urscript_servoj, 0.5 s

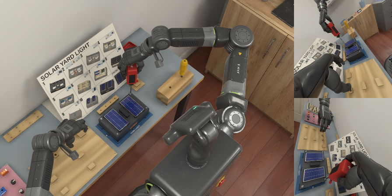R joints 115 59 -104 110 105 -53 -1, 463 -184 1069, 1 3 -100, 64 77 3, 35, tips 13 20 124, 22 70 125, 5 70 125, -10 44 56, -22 42 50. L joints 85 59 -84 108 113 -53 -38, 433 149 986, 3 -14 -99, -20 97 -14, 64, tips 15 -8 124, 24 -86 125, 6 -86 125, -10 -40 66, -22 -39 60. Torso joints 300. Base. Camera -116 462 2347, 30 -41 -86, -73 -68 6
servoj([2.0137, 1.0327, -1.8209, 1.9112, 1.8244, -0.9228, -0.0259]) # right
rq_move(162) # right
set_thumb([0.013, 0.020, 0.124]) # right
set_index([0.022, 0.070, 0.125]) # right
set_middle([0.005, 0.070, 0.125]) # right
set_ring([-0.010, 0.044, 0.056]) # right
set_little([-0.022, 0.042, 0.050]) # right
servoj([1.4883, 1.0322, -1.4672, 1.8841, 1.9654, -0.9259, -0.6679]) # left
rq_move(86) # left
set_thumb([0.015, -0.008, 0.124]) # left
set_index([0.024, -0.086, 0.125]) # left
set_middle([0.006, -0.086, 0.125]) # left
set_ring([-0.010, -0.040, 0.066]) # left
set_little([-0.022, -0.039, 0.060]) # left
set_torso([0.300])
set_base([0.000, 0.000, 0.0000])

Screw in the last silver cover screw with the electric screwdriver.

servoj([2.0023, 1.0358, -1.8243, 1.9173, 1.8134, -0.9119, -0.0240]) # right
rq_move(202) # right
set_thumb([0.019, 0.068, 0.103]) # right
set_index([0.020, 0.044, 0.116]) # right
set_middle([0.005, 0.047, 0.116]) # right
set_little([-0.021, 0.041, 0.051]) # right
servoj([1.4880, 1.0314, -1.4672, 1.8830, 1.9656, -0.9261, -0.6684]) # left
set_middle([0.006, -0.087, 0.125]) # left
set_little([-0.021, -0.039, 0.060]) # left
set_base([0.000, 0.000, 0.0002])
